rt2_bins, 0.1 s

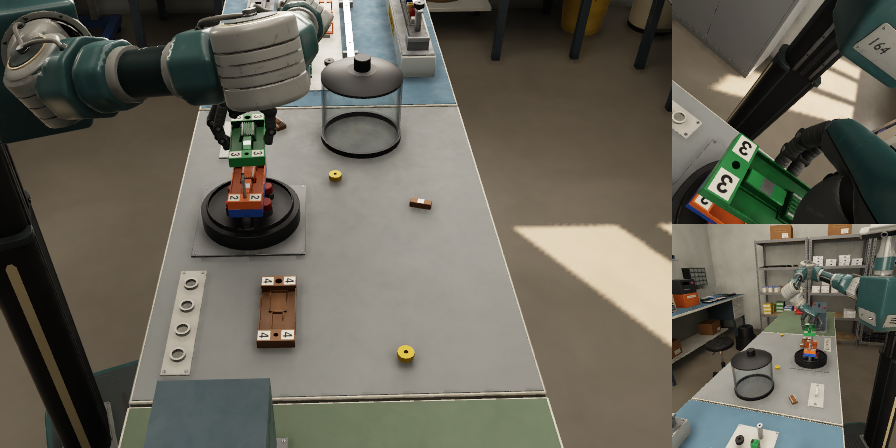R 326 -120 191, 0 -1 -100, -96 28 0, 52, tips 16 12 124, 24 79 125, 7 79 125, -10 43 56, -22 42 51. Base. Camera 106 -1089 832, 28 71 -65, 93 -37 0

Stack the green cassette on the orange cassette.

0 127 129 127 128 128 126 155 128 128 128 128 128 128 128 128 128 128 128 128 128 128 128 128 128 128
